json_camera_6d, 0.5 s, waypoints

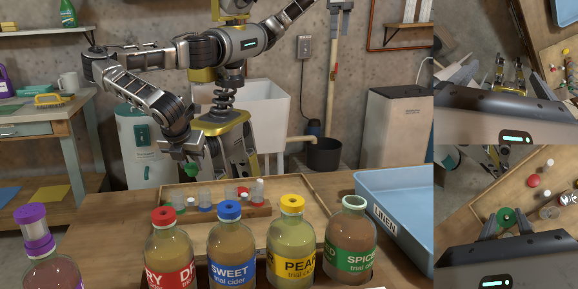R -67 54 891, 20 63 75, 95 8 -31, 39. L 408 -369 1099, 5 92 38, -57 34 -74, 110. Base. Camera 529, -5 -92 -38
{"right": {"position": [-0.067, 0.054, 0.891], "rotation": [0.255, -0.776, 0.577, 0.946, 0.078, -0.314], "gripper": 0.039}, "left": {"position": [0.408, -0.369, 1.099], "rotation": [0.817, 0.179, -0.548, -0.574, 0.343, -0.744], "gripper": 0.110}, "base": [0.000, 0.000, 0.000]}

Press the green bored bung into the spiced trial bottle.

{"right": {"position": [0.010, 0.042, 0.810], "rotation": [0.676, -0.679, 0.284, 0.596, 0.278, -0.753], "gripper": 0.024}, "left": {"position": [0.408, -0.369, 1.099], "rotation": [0.817, 0.179, -0.548, -0.574, 0.343, -0.744], "gripper": 0.110}, "base": [0.000, 0.000, 0.000]}
